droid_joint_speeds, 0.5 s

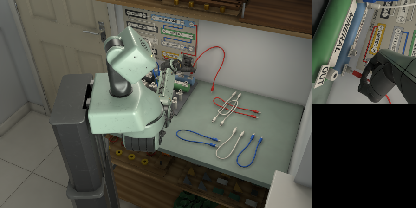R joints -80 50 51 -35 -41 -37, 353 835 127, 86 23 -46, -28 96 -3, 0, tips 24 47 130, 25 63 131, 8 54 76, -14 52 67. Torso joints 565. Base. Camera 137 -784 1249, -1 76 -65, 100 -3 -4

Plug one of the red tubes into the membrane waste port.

[0.02, -0.09, 0.16, 0.26, 0.04, -0.36, 1.00, 0.002, 0.002, -0.002, 0.001, -0.002, -0.002, 0.000, 0.000, 0.000, 0.000, 0.000, 0.000, 0.000, 0.000, 0.000, 0.000]
